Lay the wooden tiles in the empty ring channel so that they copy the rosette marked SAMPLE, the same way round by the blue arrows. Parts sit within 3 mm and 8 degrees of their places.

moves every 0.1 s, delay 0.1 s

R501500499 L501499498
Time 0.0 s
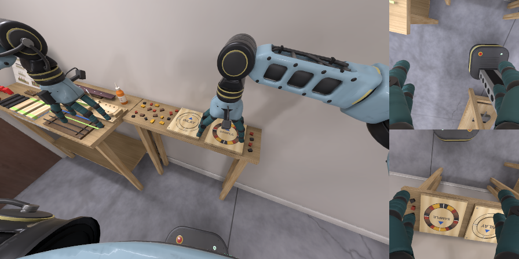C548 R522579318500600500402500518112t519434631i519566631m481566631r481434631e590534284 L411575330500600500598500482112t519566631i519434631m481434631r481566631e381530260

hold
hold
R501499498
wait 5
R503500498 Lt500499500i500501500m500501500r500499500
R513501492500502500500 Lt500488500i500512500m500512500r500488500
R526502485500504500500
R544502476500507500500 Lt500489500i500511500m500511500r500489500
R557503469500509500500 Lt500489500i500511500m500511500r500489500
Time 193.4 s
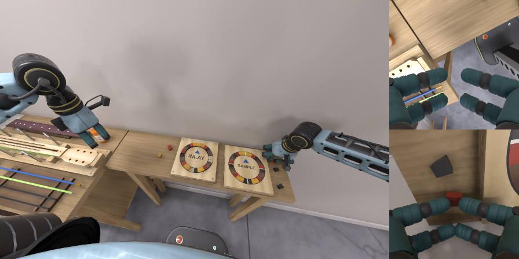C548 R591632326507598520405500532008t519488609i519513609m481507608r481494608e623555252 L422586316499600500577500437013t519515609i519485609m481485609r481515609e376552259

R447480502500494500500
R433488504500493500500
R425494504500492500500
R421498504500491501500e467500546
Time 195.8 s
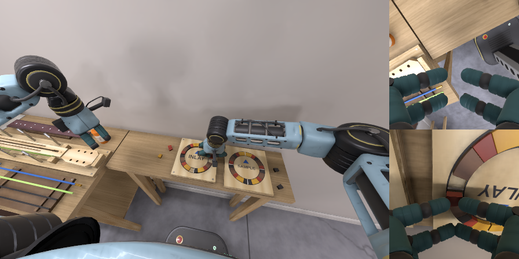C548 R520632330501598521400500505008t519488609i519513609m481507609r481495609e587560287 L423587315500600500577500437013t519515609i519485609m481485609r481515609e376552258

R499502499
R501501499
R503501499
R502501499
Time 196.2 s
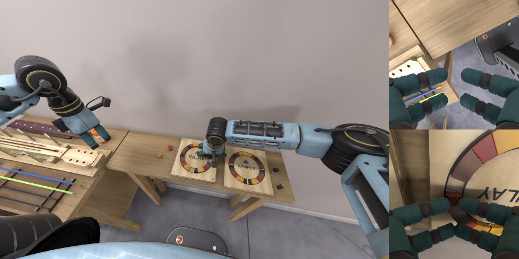C548 R520633330501598521400500505008t519488609i519512609m481507609r481495609e587560287 L423587315500600500577500437013t519515609i519485609m481485609r481515609e376552258

R501501499
Rt500502499i500496497
hold
hold
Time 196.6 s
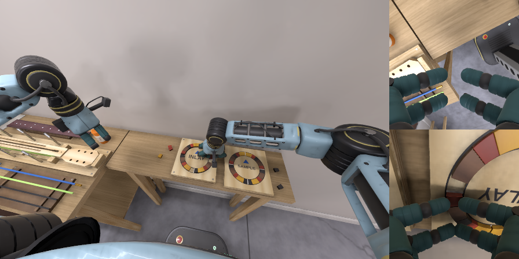C548 R520633330501598521400500505008t519488609i519512609m481507609r481495609e587560287 L423587315500600500577500437013t519515609i519485609m481485609r481515609e376552258

Ri500497498m500499499r500501499
R501499499t500501500i500499500
R501496499t500499500i500501500m500501500r500499500
R502492498t500496500i500504500m500503500r500497500
R507485495499499500500t500494500i500506500m500505500r500495500
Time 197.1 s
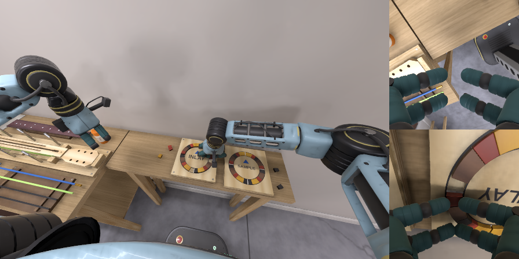C548 R520632330501598521400500505009t519488609i519513609m481508609r481494609e587560287 L423587315500600500577500437013t519515609i519485609m481485609r481515609e376552258

R514481490498498500500t500491500i500509500m500513500r500485500
R527485483495495500500m500512500
R541493474492493500500
R556499466490491500500e547495469
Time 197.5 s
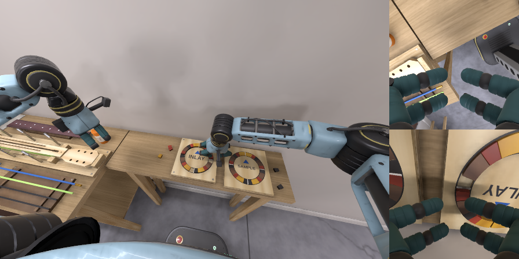C548 R526627326500598518400500501026t519479609i519521609m481519609r481481609e596557283 L423587315500600500577500437013t519515609i519485609m481485609r481515609e376552258

R567501460488489499500m500502500e552493460
R573501456486488499500e551494453 L501499499
R575501454485488498500e547496448
R576500454485488497500e542495445
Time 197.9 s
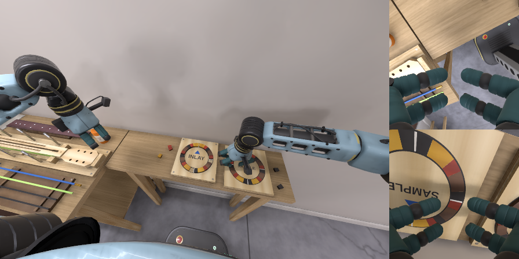C548 R549627313499600504401500488028t519478609i519522609m481522609r481478609e614555267 L422587315500600500577500437013t519515609i519485609m481485609r481515609e376552258

R576500454486487497500
R574502456486488497500
R569505459487489496500
R557510466489491496500
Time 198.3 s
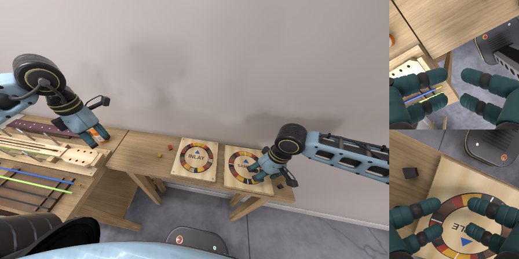C548 R574627297502599489403499474028t519478609i519522609m481522609r481478609e625554247 L422586316500600500577500437013t519515609i519485609m481485609r481515609e376552259

R543511475492493497500
R525509485495496498500
R512504493
hold
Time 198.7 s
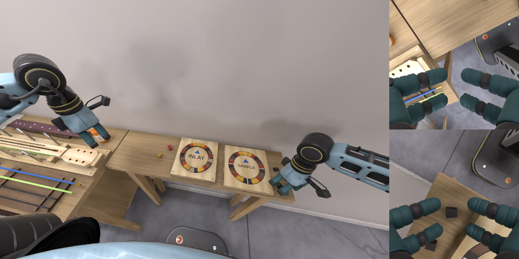C548 R588630289506598481406499467028t519478609i519522609m481522609r481478609e627555239 L422586316500600500577500437013t519515609i519485609m481485609r481515609e376552259

hold
hold
R500508498t500505500i500495500m500495500r500505500
R500515497
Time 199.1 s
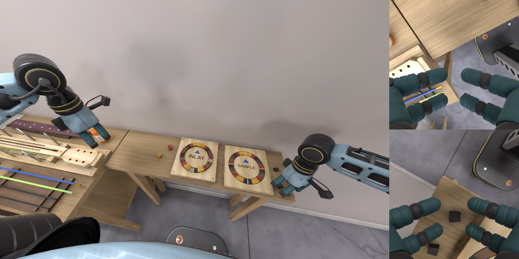C548 R588631289506598481406500467027t519479609i519522609m481521609r481479609e627555240 L422586316500600500577500437013t519515609i519485609m481485609r481515609e376552259

R500517497t500505500i500495500m500495500r500505500
R501513499t500505500i500495500m500495500r500505500
R501508499t500505500i500495500m500495500r500505500
Rt500505500i500495500m500495500r500505500
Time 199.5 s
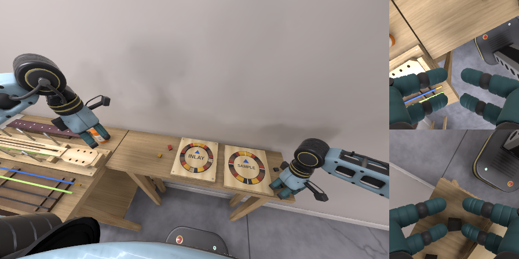C548 R589636289506598480406500467013t519486609i519515609m481515609r481485609e626556240 L422586316500600500577500437013t519515609i519485609m481485609r481515609e376552259

Rt500505500i500495500m500495500r500505500
Rt500505500i500495500m500501500r500499500
Rt500505500i500495500m500501500r500499500
Rt500505500i500495500
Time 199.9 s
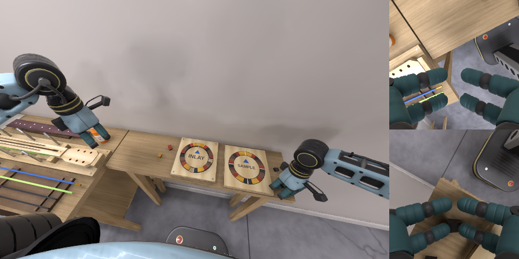C548 R589636289506598481406500467002t519492609i519510609m481514609r481486609e627556240 L422586316500600500577500437013t519515609i519485609m481485609r481515609e376552259

R500500499t500504500i500495500
Rt500501499i500499499m500498499r500502499
R500498499i500499498m500497499r500503499
R499495499t500500498
R493486501500502500500t500502499i500497498m500497499r500504499
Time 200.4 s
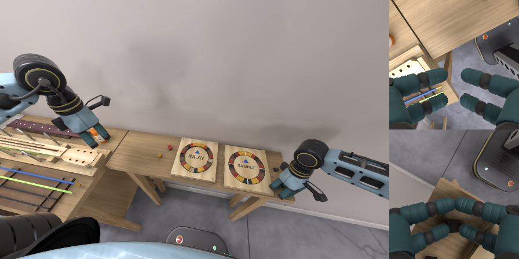C548 R589636289506598481406500467000t519494609i519508609m481512608r481487609e626556240 L422586316500600500577500437013t519515609i519485609m481485609r481515609e376552259

R485477505500504500500t500502499r500503499e498492510
R470474510500508500500e494490523
R456476516500512500500i500498499
R441484521500516500500
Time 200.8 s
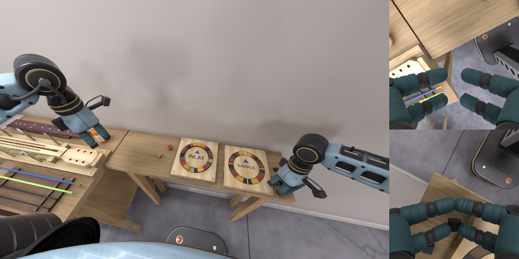C548 R580628292505598480403500475000t519494609i519507609m481512609r481488609e625554247 L422587316499600500577500437013t519515609i519485609m481485609r481515609e376552259

R430492525500519500500
R424497527500521500500
R421499528500522501500e457504560
R420500528500522501500e451503556
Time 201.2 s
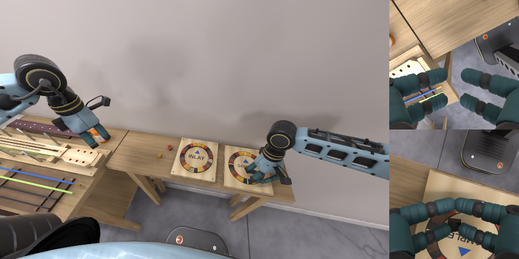C548 R558626300502598479400501495000t519494609i519507609m481512609r481488609e613555268 L422587316499600500577500437013t519515609i519485609m481485609r481515609e376552259

R420500528501522502500
R424501527501521501500
R430503525501519501500
R443506520501516501500t500501500i500499499
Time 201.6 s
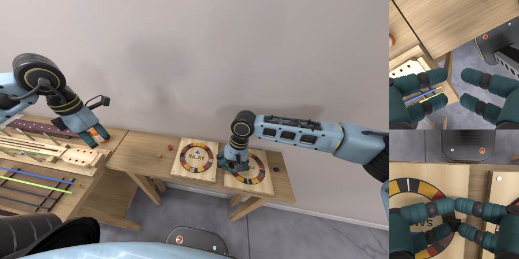C548 R532626310497598479402501520000t519494609i519507609m481512609r481488609e595556284 L422586316499600500577500437013t519515609i519485609m481485609r481515609e376552259

R458510514501512502500t500501500
R476508508t500501499e479504509
R489505503e490501504
hold
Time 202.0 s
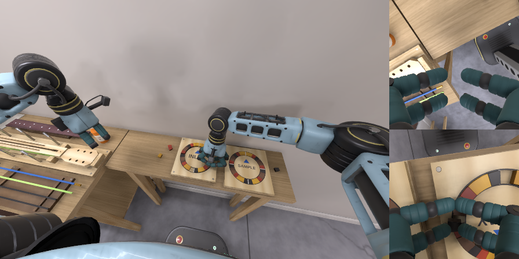C548 R518629315494598479405501532000t519494609i519508609m481512609r481488609e586558288 L423587315500600500577500437013t519515609i519485609m481485609r481515609e376552258

R500500499501501501500
hold
hold
hold
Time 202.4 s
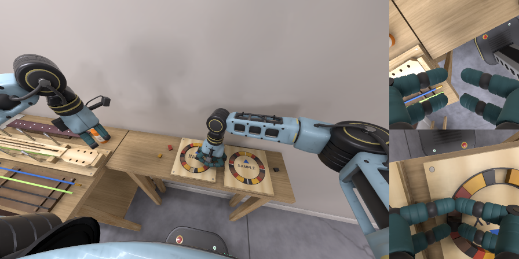C548 R517629315493598480406500533000t519494609i519508609m481512609r481488609e586559288 L423587315500600500577500437013t519515609i519485609m481485609r481515609e376552258

R501501499
R502503499
R502505498
R502505498
R501505499
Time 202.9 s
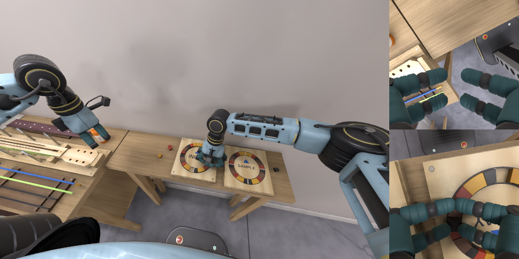C548 R517630315493598480406500533000t519494609i519508609m481512609r481488609e586559288 L423587315500600500577500437013t519515609i519485609m481485609r481515609e376552258

R500504499
R499503499
R499502499
R501502499
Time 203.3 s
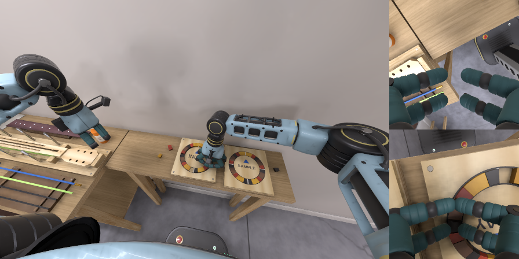C548 R517632315493598480406500533000t519494609i519508609m481512609r481488609e585560288 L423587315500600500577500437013t519515609i519485609m481485609r481515609e376552258

R502502499
hold
R501501499
hold
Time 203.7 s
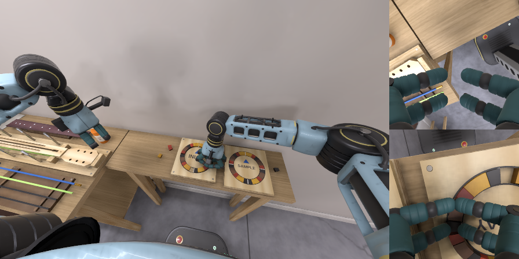C548 R517632315493598480406500533000t519494609i519508609m481512609r481488609e585560288 L423587316500600500577500437013t519515609i519485609m481485609r481515609e376552258

hold
Rt500499500i500500499m500498499r500501499
R500499499t500492500i500506500m500503499r500497499
R500497499t500487500i500513500m500508500r500492500
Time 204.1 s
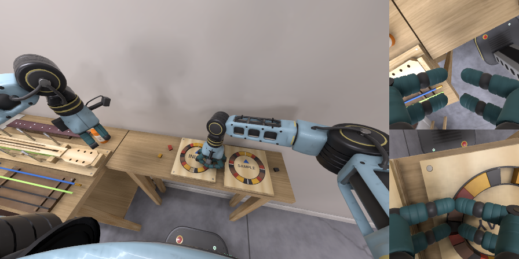C548 R517632316493598480406500533000t519492609i519509608m481512609r481488609e585560288 L423587316500600500577500437013t519515609i519485609m481485609r481515609e376552259

R502493499t500486500i500513500m500510500r500490500
R508485498500499500500i500510500
R516480497500498500500m500504500
R531483495500495500500
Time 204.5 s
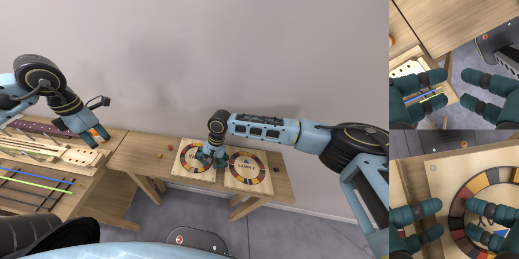C548 R520628315493598480405500532026t519479609i519521609m481522609r481478609e588558287 L423587315500600500577500437013t519515609i519485609m481485609r481515609e376552258

R546490494500493500500
R562496492500490499500e541494476
R573499490500488499500e547492468
R580500489499487499500e547491463
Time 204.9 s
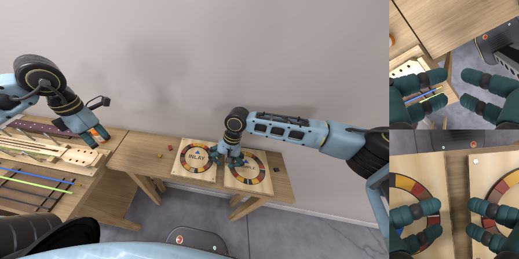C548 R538626313495598481403499522028t519478609i519522609m481522609r481478609e601556279 L423587315500600500577500437013t519515609i519485609m481485609r481515609e376552258

R582500489499487500500
R582499489499487500500
R582500489499487499500
R578504489500487499500e527499460
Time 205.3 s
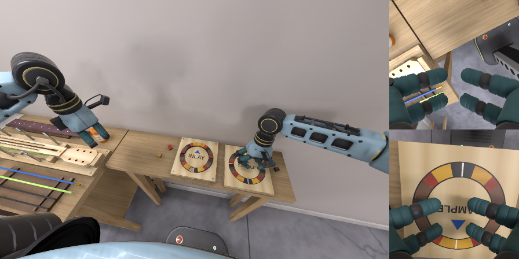C548 R566625310497598480400499507028t519478609i519522609m481522609r481478609e616554264 L422586316500600500577500437013t519515609i519485609m481485609r481515609e376552259

R573508490500488499500e521498465
R559512492500491499500
R545513494500493498500
R527509496
